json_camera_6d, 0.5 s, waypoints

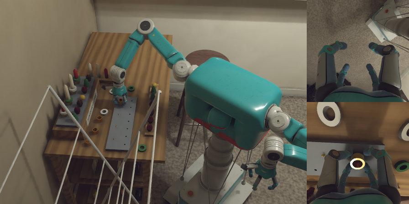R -193 -4 1870, 0 72 69, 72 -48 50, 39, tips 0 -26 123, 27 0 123, 0 27 123, -27 0 123. L 436 323 1297, 1 72 70, -74 -46 49, 70, tips 0 42 123, 41 0 123, 0 -41 123, -42 0 123. Base. Camera 2100, 0 -72 -70
{"right": {"position": [-0.193, -0.004, 1.870], "rotation": [-0.695, -0.497, 0.520, 0.719, -0.481, 0.501], "gripper": 0.039, "thumb": [0.000, -0.026, 0.123], "index": [0.027, 0.000, 0.123], "middle": [0.000, 0.027, 0.123], "ring": [-0.027, 0.000, 0.123]}, "left": {"position": [0.436, 0.323, 1.297], "rotation": [-0.674, 0.520, -0.525, -0.739, -0.463, 0.489], "gripper": 0.070, "thumb": [0.000, 0.042, 0.123], "index": [0.041, 0.000, 0.123], "middle": [0.000, -0.041, 0.123], "ring": [-0.042, 0.000, 0.123]}, "base": [0.000, 0.000, 0.000]}

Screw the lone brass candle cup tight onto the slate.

{"right": {"position": [-0.193, -0.004, 1.869], "rotation": [-0.285, -0.658, 0.697, 0.959, -0.196, 0.206], "gripper": 0.026, "thumb": [0.000, -0.019, 0.123], "index": [0.019, 0.000, 0.123], "middle": [0.000, 0.019, 0.123], "ring": [-0.020, 0.000, 0.123]}, "left": {"position": [0.436, 0.323, 1.297], "rotation": [-0.673, 0.520, -0.525, -0.739, -0.463, 0.489], "gripper": 0.070, "thumb": [0.000, 0.042, 0.124], "index": [0.042, 0.000, 0.123], "middle": [0.000, -0.042, 0.123], "ring": [-0.042, 0.000, 0.123]}, "base": [0.000, 0.000, 0.000]}
